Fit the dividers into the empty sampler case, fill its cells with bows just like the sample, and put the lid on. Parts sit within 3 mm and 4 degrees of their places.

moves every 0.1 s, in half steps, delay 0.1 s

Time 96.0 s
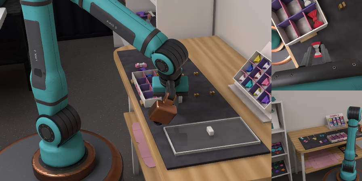C527 R521664528503593537600500493025

R500500500500500500497
R500498500
hold
R497498501500500500497
R497498501
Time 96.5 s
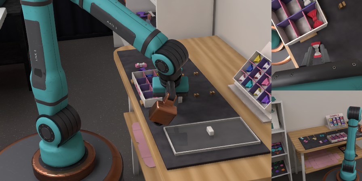C527 R521665528503593537600500493019

R497498501500500500497
hold
R499498502500500500497
hold
R499498502500500500497
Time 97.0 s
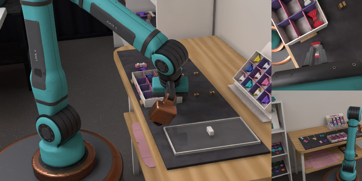C527 R521665528503593537600500493013

hold
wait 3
R498488499
R497476501
R497458501
R499444504
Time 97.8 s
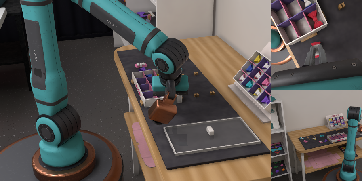C527 R521662528502593537600500493012

R497434514500498500500
R493430530500496500500
R486444563500490500500
R477464598500486500500
R469484631500480500500
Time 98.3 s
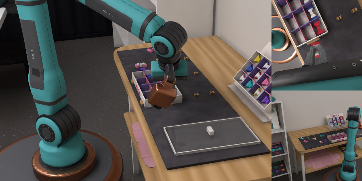C527 R520651535501593537600500497012

R463496655500478500500
R460500667501476498500
R460502668503476499500
R463506653503478499500
R467512631502482501500
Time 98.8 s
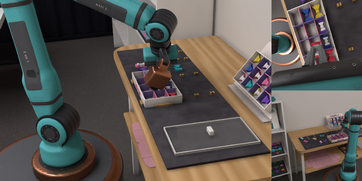C527 R513651565496593536599500512012

R476520594502488501500
R484524560502492501500
R492518529
R495510513
hold
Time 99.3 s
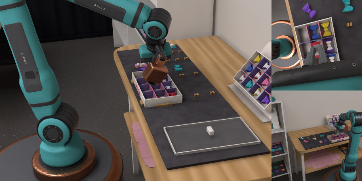C527 R510655578493593536598500518012

R497500501
hold
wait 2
R500508500
R500518500
R500530500
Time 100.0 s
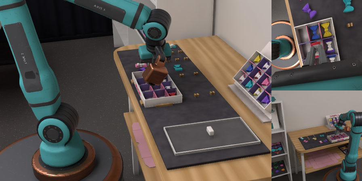C527 R510656578493593537598500518012

R497538501
R497538501
R497534501498498499500
R498522499
R498512499
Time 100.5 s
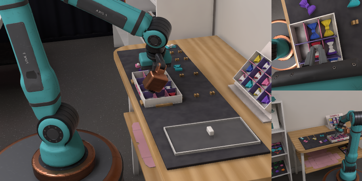C527 R510663578493593536598500518012

hold
hold
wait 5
R498500499
hold
hold
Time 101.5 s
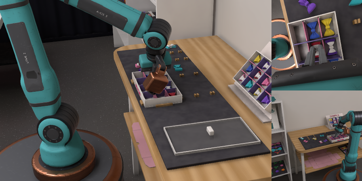C527 R510664578493593536598500519012

R498498499500500500504
hold
R500494500
R500484500
R500470500
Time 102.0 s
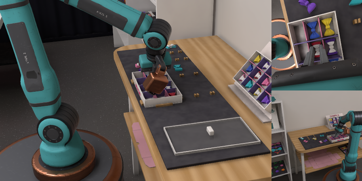C527 R510663578493593536598500519016

R497452501
R497438508500496500500
R498428518500490500500
R500436540500476500500
R501454568500460500500
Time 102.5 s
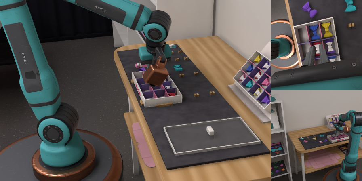C527 R510654579492593536598500521016

R499476602500440500509
R499494630502424501500
R499502649502412501500
R500506662502404501500
R499508666502400501500
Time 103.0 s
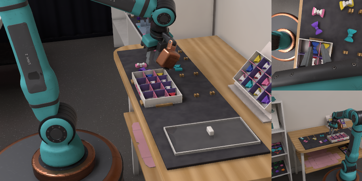C527 R510650600478593529580501560025

R500508668502398501500
R502510669504398501500
R504510670504398501500
R505510668504398501500
R507508668502398501500
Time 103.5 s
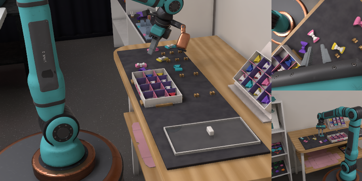C527 R511652629465593510530501595025

R507508662502402501500
R508508654502408501500
R506510634502418501500
R506512613502432501500
R503518584502448501500
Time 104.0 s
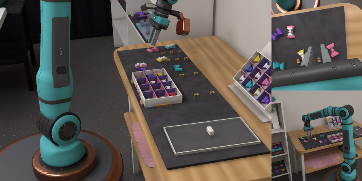C527 R513654662466593485462501592025

R503522556502466501500
R501522532
R499514515502492501500
hold
hold
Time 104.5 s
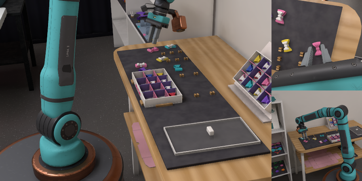C527 R513658671469593479444500583025

R498498499500500500500
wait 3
R499496497
hold
hold
R499510496
R499524496
R499534496
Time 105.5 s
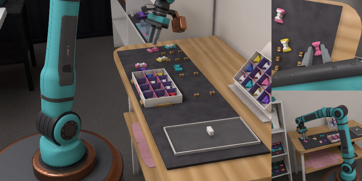C527 R514659671469593479444500583025

R499536497
R499526497
R498516499
hold
hold
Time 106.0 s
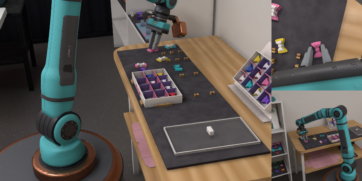C527 R514665671469593479444500583025

hold
R497498497500500500497
hold
R499498497500500500497
R498498499
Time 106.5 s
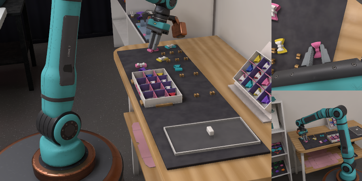C527 R514665671469593479444500583019

R498498499500500500497
hold
R498498499500500500497
hold
R498496499501500498497
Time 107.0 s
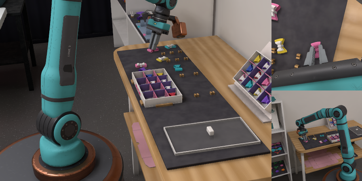C527 R514665671469593479444500583013

hold
hold
R498498499500500500500
hold
hold
hold
